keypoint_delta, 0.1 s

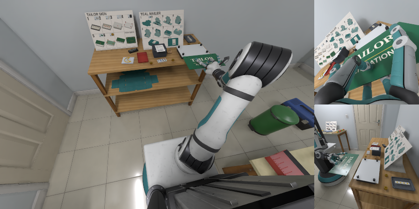R 381 481 738, -18 10 98, 2 99 -10, 32, tips 0 13 128, 86 -28 146, 14 26 156, -13 26 156, -85 -28 147. Base. Head -11 55. Camera 1364, 0 82 57, 100 0 0

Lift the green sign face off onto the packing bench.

R495541492499516498498485502t500507492i500500500m499492499r501493499l500500500 B500500500
